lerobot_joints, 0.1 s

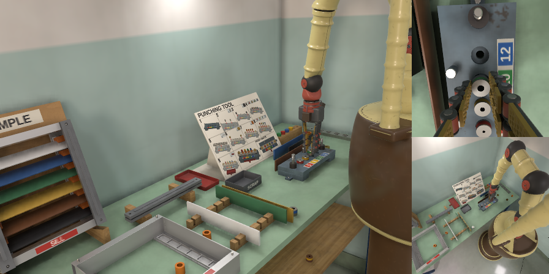R joints 1 28 44 95 0 12 -112, 491 -11 897, -1 0 -100, -94 -35 1, 26. Torso joints 417. Base. Camera -640 997 1483, 86 -40 -33, -44 -89 -7
{"j1.pos": 1.5, "j2.pos": 28.1, "j3.pos": 44.5, "j4.pos": 95.4, "j5.pos": 0.1, "j6.pos": 12.2, "j7.pos": -112.2, "grip.pos": 20, "t1.pos": 416.6, "forward.pos": 0.0, "left.pos": 0.0, "turn_left.pos": 0.0}

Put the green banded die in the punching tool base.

{"j1.pos": 1.5, "j2.pos": 28.6, "j3.pos": 44.7, "j4.pos": 95.0, "j5.pos": 0.2, "j6.pos": 11.7, "j7.pos": -112.3, "grip.pos": 0, "t1.pos": 416.6, "forward.pos": 0.2, "left.pos": -0.1, "turn_left.pos": 0.0}
